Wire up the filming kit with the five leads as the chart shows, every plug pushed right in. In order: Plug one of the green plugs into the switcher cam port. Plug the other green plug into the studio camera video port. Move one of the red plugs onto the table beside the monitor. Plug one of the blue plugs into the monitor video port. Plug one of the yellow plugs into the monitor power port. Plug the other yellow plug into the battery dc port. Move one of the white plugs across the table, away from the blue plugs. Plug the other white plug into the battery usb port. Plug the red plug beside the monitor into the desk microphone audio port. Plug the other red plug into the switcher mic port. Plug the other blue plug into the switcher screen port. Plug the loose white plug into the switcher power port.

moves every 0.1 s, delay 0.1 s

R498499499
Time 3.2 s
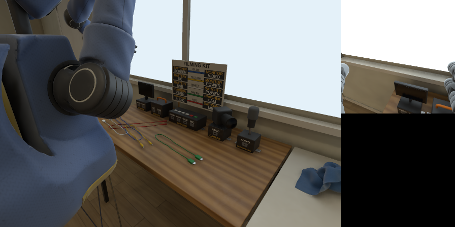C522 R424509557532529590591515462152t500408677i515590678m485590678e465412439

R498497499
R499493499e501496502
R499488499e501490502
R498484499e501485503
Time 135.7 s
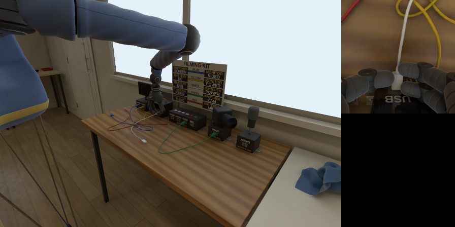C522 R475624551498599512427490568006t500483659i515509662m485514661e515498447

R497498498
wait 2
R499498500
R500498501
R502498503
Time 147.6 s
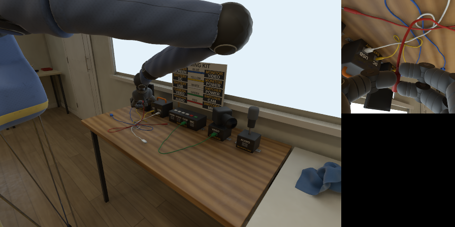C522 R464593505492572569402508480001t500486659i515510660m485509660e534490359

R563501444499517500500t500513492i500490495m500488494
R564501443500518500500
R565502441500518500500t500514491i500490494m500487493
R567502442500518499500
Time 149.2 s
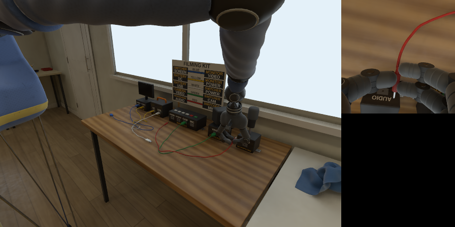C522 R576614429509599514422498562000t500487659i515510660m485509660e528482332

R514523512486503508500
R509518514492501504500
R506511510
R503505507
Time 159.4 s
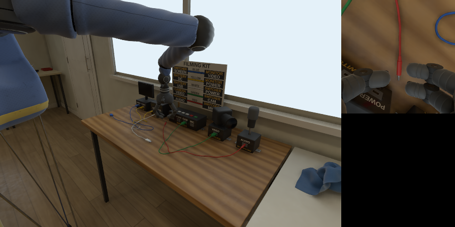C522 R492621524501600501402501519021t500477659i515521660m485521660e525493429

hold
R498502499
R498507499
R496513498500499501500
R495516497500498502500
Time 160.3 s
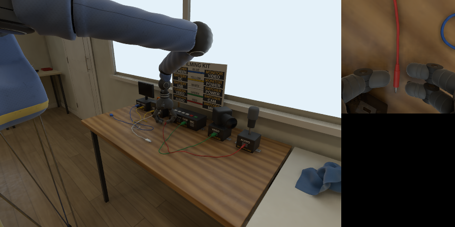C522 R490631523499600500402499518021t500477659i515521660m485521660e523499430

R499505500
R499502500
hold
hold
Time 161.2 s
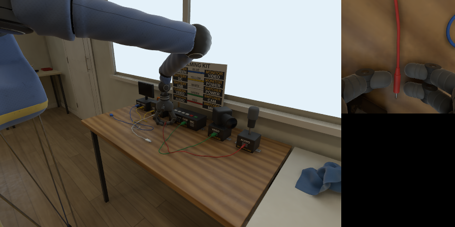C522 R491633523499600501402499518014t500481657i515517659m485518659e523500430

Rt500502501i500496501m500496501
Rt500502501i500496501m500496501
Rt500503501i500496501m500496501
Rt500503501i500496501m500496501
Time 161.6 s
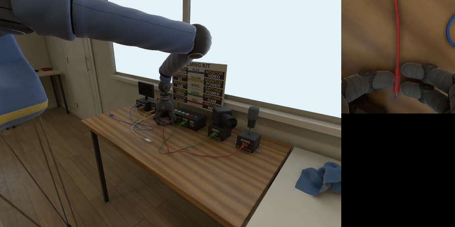C522 R491633523499600501402499518007t500484658i515513659m485513660e523500430

Rt500503501i500496501m500495501
Rt500498501i500496501m500500501
Rt500501499i500499499m500498499
R499505498t500503499i500498499m500497499
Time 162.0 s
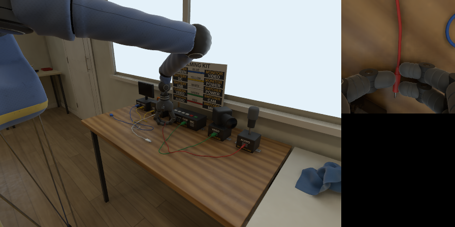C522 R490633523499600501402499518004t500485657i515510659m485511659e523500430

hold
hold
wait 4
R499503498
R497496496e500497502
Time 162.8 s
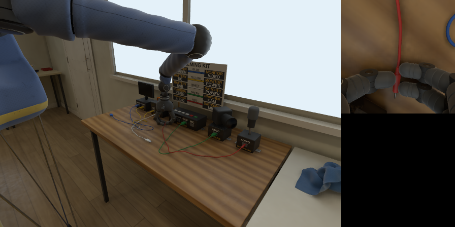C522 R490633523499600501402499518003t500485657i515510659m485511659e523500430

R495486493
R494468488504502500500
R495455482509504500500t500503499i500497499m500497499e519480457
R503461475513508501500e521479443
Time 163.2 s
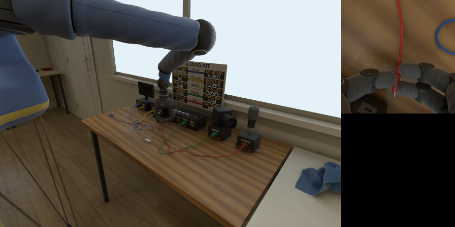C522 R489622518499600507402498521002t500486658i515510660m485510660e528494420

R512472471515510501500t500504498m500496498
R518480469515511502500t500505497i500496498
R527489464512514502500i500495498m500496498
R538498458506518503500t500506497m500495498
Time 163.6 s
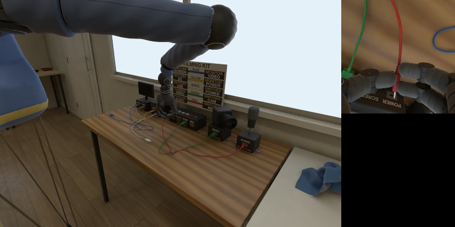C522 R497613505501596527407491536002t500486658i515510660m485510660e535490389

R545506456495520506500e503496458
R547510461485519509500t500507496i500494497m500494497e501494490
R541518480481514509500e499500522
R532525500483509507500t500508495i500493496
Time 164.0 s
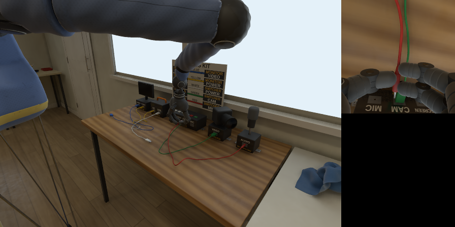C522 R516618490496599512421489561001t500486658i515509660m485510660e535489382

R521521510488505504500
R512512511t500509495m500493496
R505503506
R500499501t500510494i500492495m500492495
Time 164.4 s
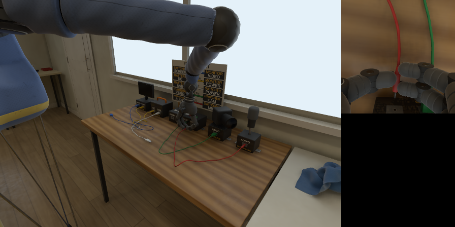C522 R523625493492600502425493565001t500486659i515509660m485510660e534492393

hold
hold
Rt500511493i500491494m500491495
hold
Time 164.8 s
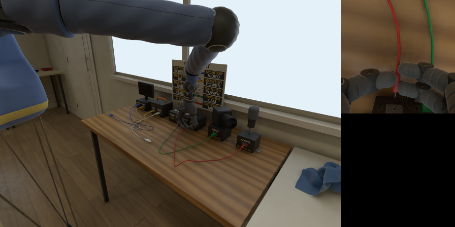C522 R523625493493600502425493565001t500486659i515509660m485510660e534492393

hold
R498498500t500513493i500489494m500490495
hold
Rt500513492i500489493m500489494
hold
Rt500514491i500488492m500488493
R499498500
R501498502
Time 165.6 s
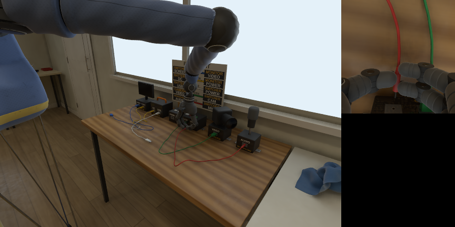C522 R523625493493600502425493565001t500487659i515510661m485510661e534492394

R502497503t500515489i500486491m500487492
R503497504501501500500
R502497504
R502498503
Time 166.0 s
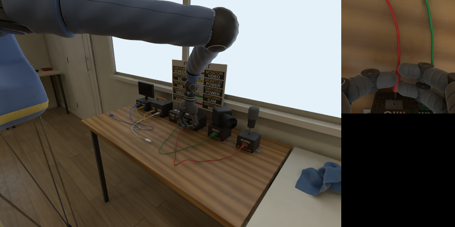C522 R525624495493600503425493566001t500487659i515510661m485510660e534492394

R502498504
R503498504
R503498504
R502498503
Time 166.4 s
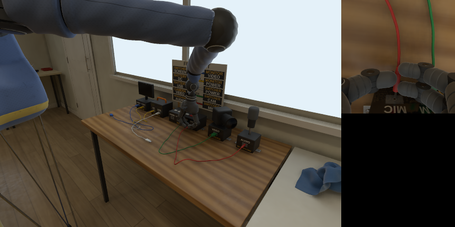C522 R526624497493600503425492566001t500487659i515510661m485510660e534492396

R502498503
R503498503
R503498504
R504497505
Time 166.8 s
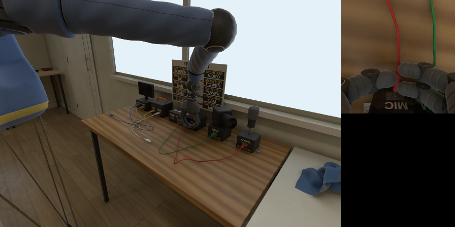C522 R528624498492600503425492566001t500487659i515509660m485510660e533492397

R504497505
R504497506
R499498499
hold
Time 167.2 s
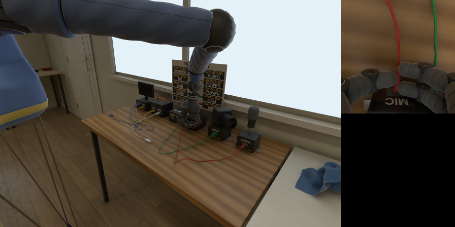C522 R529624499493600503425492566001t500487659i515509660m485510661e533492398

R497498498
hold
hold
hold
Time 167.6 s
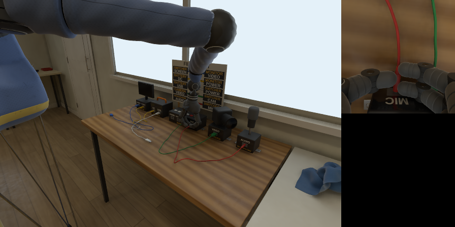C522 R528624499493600503425492566001t500487659i515509660m485510661e533492398

hold
R499498500
R500498501
R501498503
R503498504
R504498505
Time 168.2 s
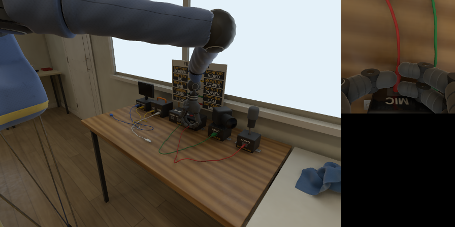C522 R529624499493600503425492566001t500487659i515509660m485510660e533493398

R504498506
hold
hold
R501497502
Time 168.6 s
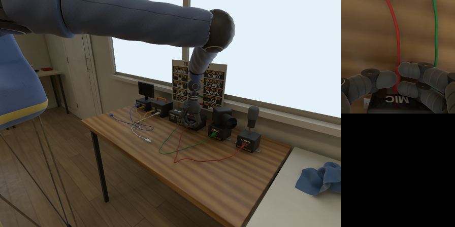C522 R529624499493600503425492566001t500487659i515509660m485510660e533493399

R499497500t500512492i500490494m500490494
Rt500504498i500496498m500496498
Rt500499500i500501500m500501500
Rt500498500i500502500m500502500
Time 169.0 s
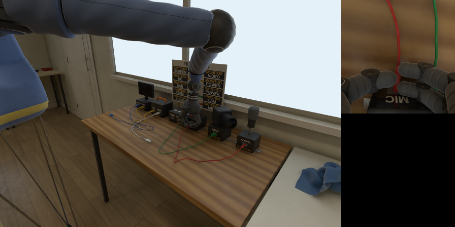C522 R529624499493600503425492566001t500486659i515510661m485510661e533493398

R499498500t500496500i500504500m500504500
Rt500495500i500505500m500505500
Rt500495500i500508500m500510500
Rm500510500
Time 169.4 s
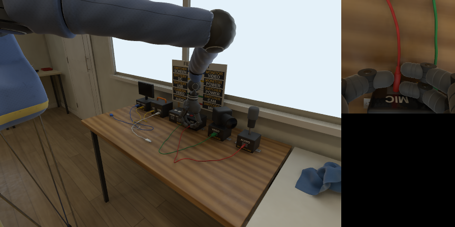C522 R529624499493600503425492566014t500480659i515516660m485517660e533493398

Rm500508500
Rm500505500
hold
R499495500
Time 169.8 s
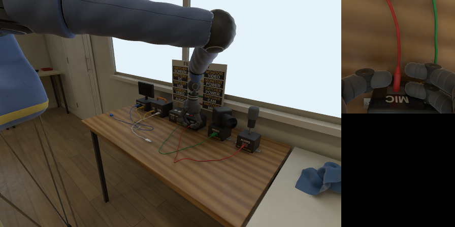C522 R529624499493600503425492566019t500479659i515519661m485522660e533493398

R498491499t500496500i500504500m500505500
R495485496t500493500i500508500m500508500
R492479492m500508500
R489472488505500498500m500502500
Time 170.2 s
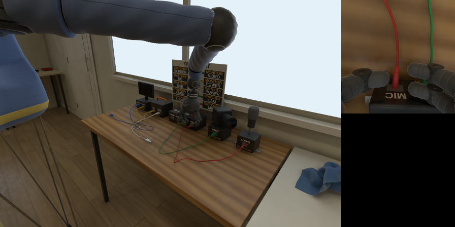C522 R527619498493600503425493566031t500474659i515525661m485529660e534490395

R483468486511498497500m500498500
R472469489517497495500e504491445
R460473498522496494500m500498500e501495444
R449483511527494494500e499502448
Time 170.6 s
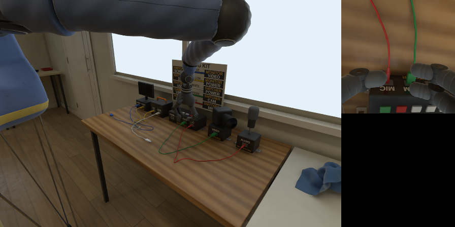C522 R516606495500597526422484560032t500472659i515527661m485527660e535486373

R443493522529492495500
R440499527528490496500
R441501528526488497500
R441501528520487497500e498519504
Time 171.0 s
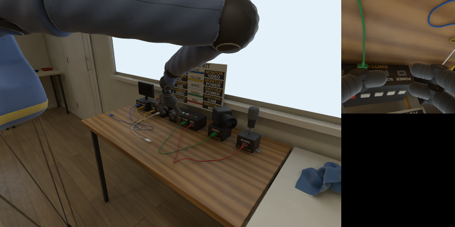C522 R492605507501580560413471539032t500472659i515527661m485527660e534493364

R441501529514486498500e499518520
R441501531508486498500e499517534
R440502531504485498500e498516542
R440501531502485498500e496516546
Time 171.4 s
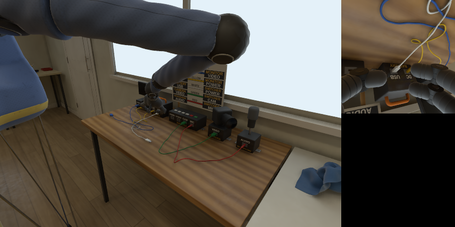C522 R467605521490572569406471517032t500472659i515527661m485527660e534499378

R441500531501486498500e495514548
R441500530501486498500e492512551
R442500531501485498500e490511552
R442500531501486498500e487511553
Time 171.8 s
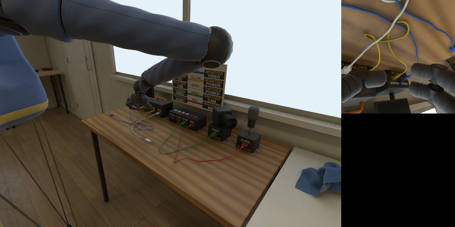C522 R442606535477571566404474495032t500472659i515527661m485527660e531505401

R442499531502486498500e485509553
R442499531502486497500
R442500530501486496500
R444499529499487493500e474501562
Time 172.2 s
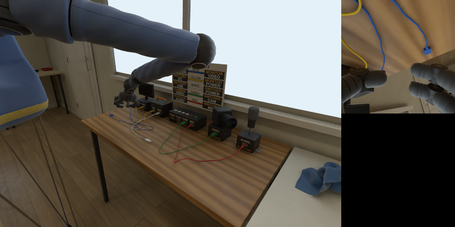C522 R416607549467571562406478475032t500472659i515527661m485527660e523509426

R448499527496489490500
R457502522492490487500e465492567
R465505517488492486500
R472507514486493486500
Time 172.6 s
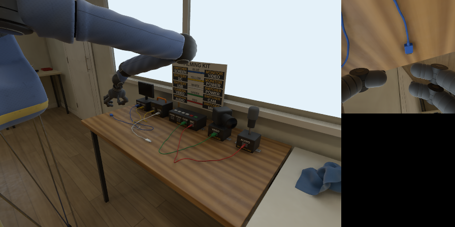C522 R398609559471582549408490462032t500472659i515527661m485527660e508506455

R479510512483494486500
R484514509481494485500
R488516507480494484500
R492517505479495485500
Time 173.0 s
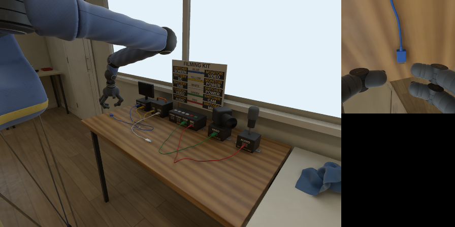C522 R391616563486596523411498454032t500472659i515527661m485527660e486498482

R496514502481497486500
R499508501485498489500e451492534
R499504500490499493500e466494522
hold
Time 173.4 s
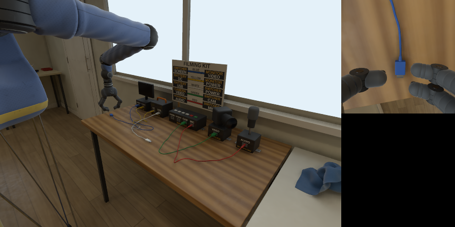C522 R391620563499600501413500451032t500472659i515527661m485527660e467495496

hold
hold
hold
R498503500500499500500
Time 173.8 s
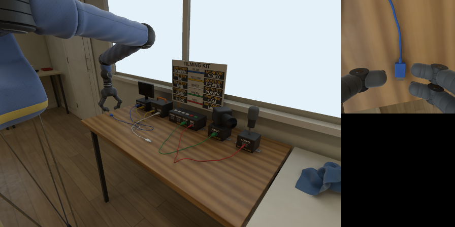C522 R391621563500600500413500451032t500472659i515527661m485527660e466495497

R498508499501498501500
R498513497503497503500
R498516496505497505500
R499517497504497504500
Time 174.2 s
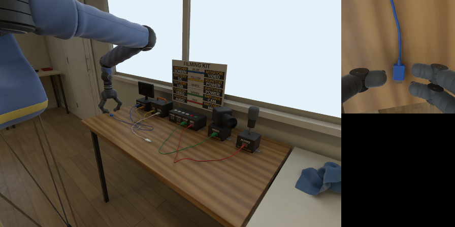C522 R390626562496600504415499447032t500472659i515527661m485527660e469499494

R498516498
R498513499501500501500
R498510500
R500505500
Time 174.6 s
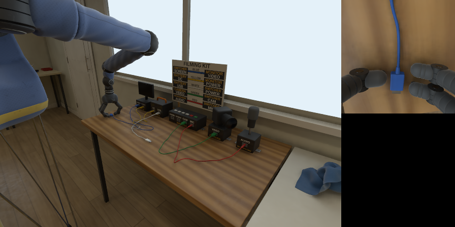C522 R390632562494600506416498446032t500472659i515527660m485527660e470503493

R500504499
Ri500500501
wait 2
R500499499t500499501
R500496499i500500502
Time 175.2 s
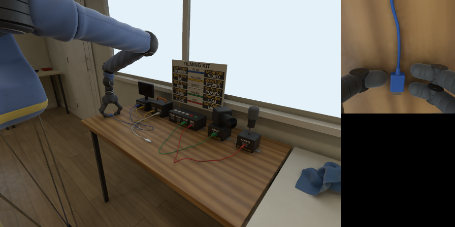C522 R390632562494600505416498446032t500472658i515527659m485527660e470503493

R500496498
R500497497
hold
R499500499i500500499
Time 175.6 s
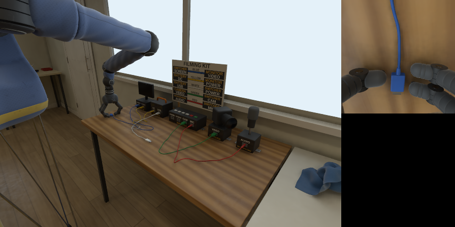C522 R390632562494600506416498446033t500472659i515527661m485527660e471503492

R499504500
R499506500
R499505499
hold
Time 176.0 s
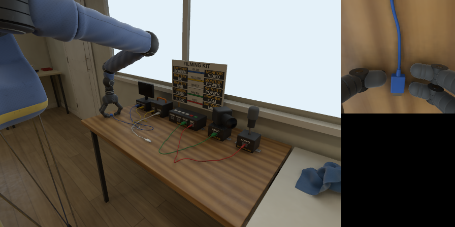C522 R390633562494600506416498446032t500472658i515527659m485527660e470504492

Rt500500501i500500502
Rt500501500i500500501m500499500
Rt500503499i500499500m500497499
Ri500498500
Rt500504499i500497500m500496498
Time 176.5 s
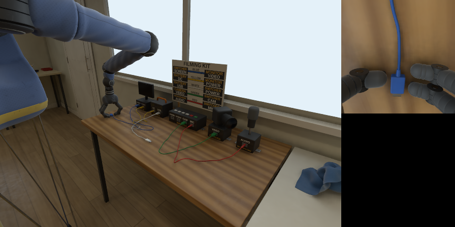C522 R390633562494600506416498446029t500474657i515526658m485525659e470504492

Rt500508497i500493499m500493497
Rt500513495i500489498m500489496
Rt500512496i500490498m500490497
Rt500510497i500492499m500491497
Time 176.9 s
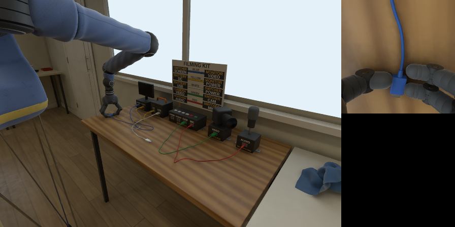C522 R390633562494600506416498446014t500482654i515516655m485520657e470504492

R499501499t500510497i500494499m500489497
Rt500510496i500494499m500488496
Rt500511495i500493498m500487496
Rt500512495i500492498m500486496
Rm500486495
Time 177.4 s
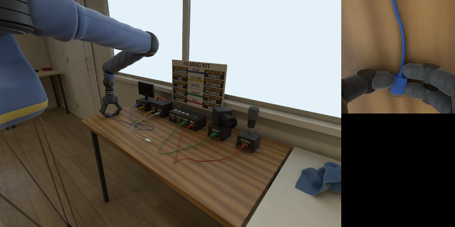C522 R390633562494600506416498446012t500483656i515515657m485520659e470504492

R499502499
R499499499
R499495499t500513494i500492497m500485495
R499487499
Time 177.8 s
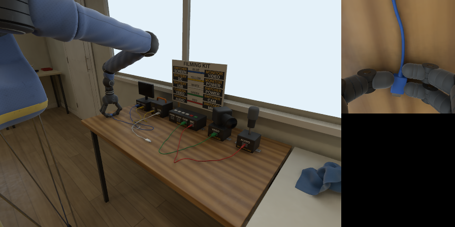C522 R390633562494600506416498446011t500483657i515514658m485519659e471504492

R499477499501500500500t500511494i500494497m500487495e505485500
R500467498504501502500t500510495i500495498m500488495
R503462497508503505500
R511463492511505508500t500511494i500494498m500487495e545484469
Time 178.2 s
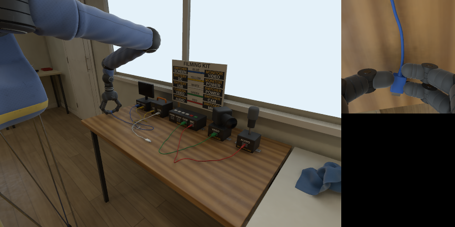C522 R390622561492599510415498447011t500483658i515514658m485519660e479497488

R517464488514506510500t500513493i500493497m500486494e555485457
R521468485515506511500t500515491i500491495m500484492
R525478483513507512500t500516491i500490495
R527485482512507512500
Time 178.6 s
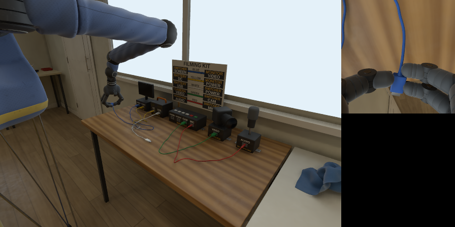C522 R398608557480593531411497455011t500483658i515514658m485519661e502494467

R528489481512507512500
R531490479512509511500e544517428
R535492478511511511500e539515426
R536492477511511512500e535517421
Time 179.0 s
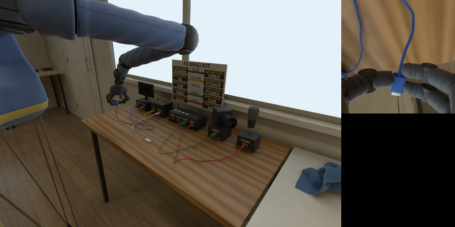C522 R411603549472582549407489465011t500483658i515513658m485519661e520500438

R542492473509513511500e531514418
R549491468507516510500e526507418
R553491468503517508500e521499425
R554493468500517506500e516493434
